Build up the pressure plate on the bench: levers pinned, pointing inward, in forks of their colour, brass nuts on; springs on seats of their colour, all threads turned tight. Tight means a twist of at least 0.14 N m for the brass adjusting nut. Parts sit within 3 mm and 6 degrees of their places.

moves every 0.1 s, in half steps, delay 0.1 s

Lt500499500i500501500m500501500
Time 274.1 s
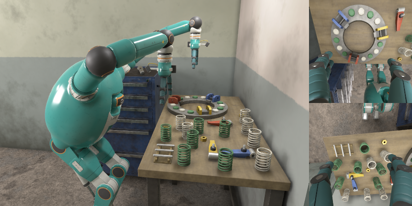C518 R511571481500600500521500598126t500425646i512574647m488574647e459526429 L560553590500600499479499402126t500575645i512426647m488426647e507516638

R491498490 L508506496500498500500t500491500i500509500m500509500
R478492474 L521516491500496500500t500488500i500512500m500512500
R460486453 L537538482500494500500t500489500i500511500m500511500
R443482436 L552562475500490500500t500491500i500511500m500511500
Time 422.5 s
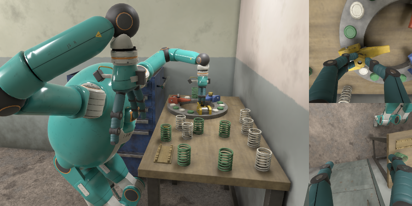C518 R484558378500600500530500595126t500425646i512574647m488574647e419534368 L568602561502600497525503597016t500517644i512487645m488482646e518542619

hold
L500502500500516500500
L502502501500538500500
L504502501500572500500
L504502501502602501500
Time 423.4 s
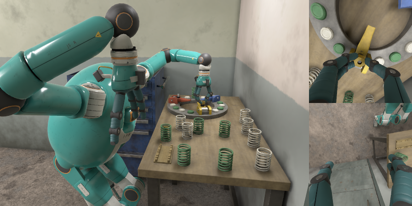C518 R484558378500600500530500595126t500425646i512574647m488574647e419534368 L569602561498600497597502526016t500517644i512486645m488481646e520543619

L505500498502620501500e511502493
L506500496503620499500
L504500495501620498500t500487495i500505499m500517494
L502500494500620500500t500488495i500504498m500515494
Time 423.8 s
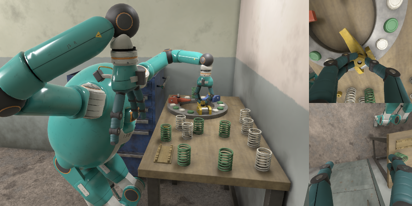C518 R484558378500600500530500595126t500425646i512574647m488574647e419534368 L570602560497600500581502441016t500517644i512486646m488481646e523545617

L500500494500620500500i500504499
L500500496500620500500t500489496i500503499m500514495
L500500496500620500500m500516494
L498500495502620501500
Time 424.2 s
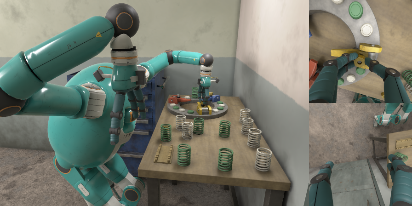C518 R484558379500600500530500595126t500425646i512574647m488574647e419534368 L570602560498600502505502400017t500517644i512486646m488481647e524546616

L497500497502620501500
L497500497500620500500
L496500499500620500500
L496500500502620501500t500490496e490488505
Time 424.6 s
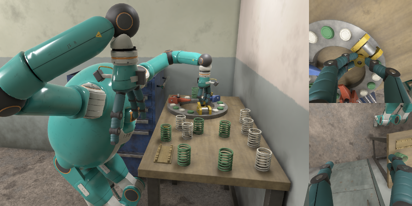C518 R484558379500600500530500595126t500425646i512574647m488574647e419534368 L569602559502600503425503434017t500517645i512486646m488481646e524546617

L496500500502620501500
L496500500499620502500m500515494
L497500503499620502500
L497500503502614501500
